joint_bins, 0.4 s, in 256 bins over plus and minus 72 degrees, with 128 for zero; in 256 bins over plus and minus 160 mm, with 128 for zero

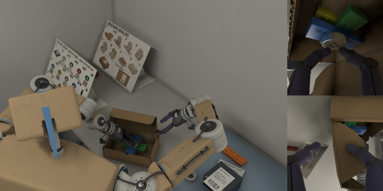R joints 110 39 -120 71 -41 54 -37, 494 -209 947, -2 71 -71, -100 -3 0, 51, tips 0 -36 146, 0 31 146. L joints 102 1 -109 99 -40 -23 41, 425 -92 878, 40 -52 -75, 79 61 0, 13, tips 0 15 146, 0 -15 147. Torso joints 429. Base. Camera -477 -460 1983, 72 25 -65, 32 -95 0

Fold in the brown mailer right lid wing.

128 128 128 128 128 128 127 121 128 128 128 128 130 128 128 128 128 128 128 128 128 68 128 128 128 128 128 128 128 128 128 128
